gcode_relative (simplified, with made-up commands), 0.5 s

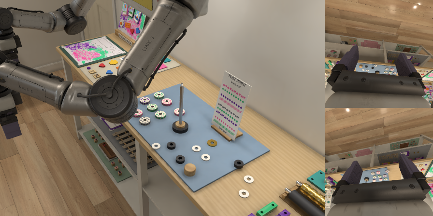R 469 -293 1173, 0 0 -100, 0 -100 0, 94. L 549 93 1178, 0 0 -100, 0 -100 0, 94. Camera 559 924 1737, -43 -69 -58, -85 52 0

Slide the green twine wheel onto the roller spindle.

T1 G91 G1 X-29.5 Y-59.9 Z0.0 A0.0 B0.0 C-6.9 S94.0
T2 G91 G1 X17.3 Y-65.4 Z0.0 A0.0 B0.0 C-6.9 S94.0
